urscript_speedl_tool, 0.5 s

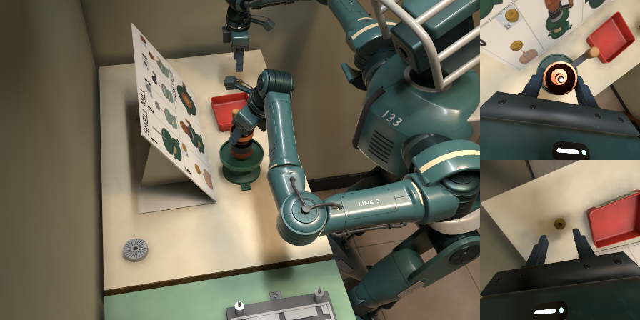R -1 984 1301, -1 100 0, 10 0 -100, 49. L 10 931 953, -32 91 25, 62 0 79, 57. Base. Camera 1894, 0 73 68, 100 0 0

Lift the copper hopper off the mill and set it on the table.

speedl(in_tool([-0.001, 0.000, 0.000, -0.01, 0.00, 1.82]), a=5) # right
rq_move(142) # right
speedl(in_tool([0.003, -0.030, -0.128, 0.00, 0.00, 0.00]), a=5) # left
rq_move(155) # left
set_base([0.000, 0.000, 0.000])
